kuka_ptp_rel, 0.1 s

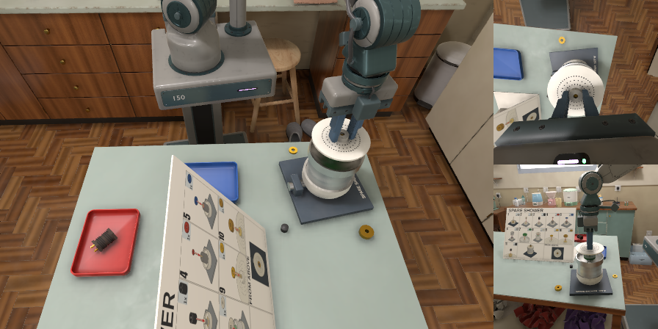R joints -58 32 -43 94 24 63 7, 523 243 184, 1 0 -100, -2 100 0, 25. Torso joints 526. Base. Camera 892 -24 627, -59 13 -80, 20 98 1

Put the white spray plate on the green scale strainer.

PTP_REL {A1 0.26, A2 0.50, A3 0.46, A4 0.53, A5 0.36, A6 -1.00, A7 -0.24}
GRIP(20.1)
